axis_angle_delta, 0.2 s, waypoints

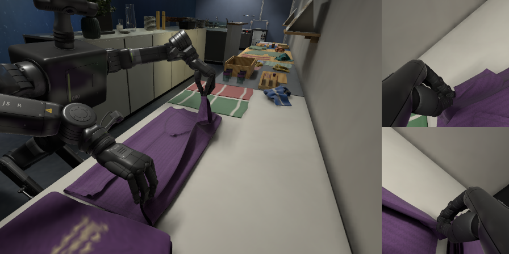R 562 -289 874, 33 -1 -94, 94 0 33, 0, tips 17 39 125, 22 53 126, 8 50 126, -13 47 122, -27 49 109. L 544 194 968, 8 0 -100, -100 0 -8, 0, tips 13 -39 124, 22 -49 125, 5 -49 125, -12 -47 122, -28 -49 109. Base. Camera 769 -609 1249, -29 84 -47, 94 35 5

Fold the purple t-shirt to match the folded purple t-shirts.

right position: -1.0 0.0 -0.4; rotation: -0.07 -1.00 0.03 1.0; thumb: 0.2 3.6 -1.9; index: -0.2 -2.0 -0.9; middle: -0.4 -1.2 -0.7; ring: 0.0 0.1 0.0; little: 0.0 0.0 0.0
left position: -2.7 0.1 -1.3; rotation: 0.14 0.99 -0.02 1.2; thumb: 0.6 -3.6 -1.8; index: -0.3 2.0 -1.0; middle: 0.0 0.9 -0.4; ring: 0.0 0.0 0.0
base: 0.0 0.0 0.0
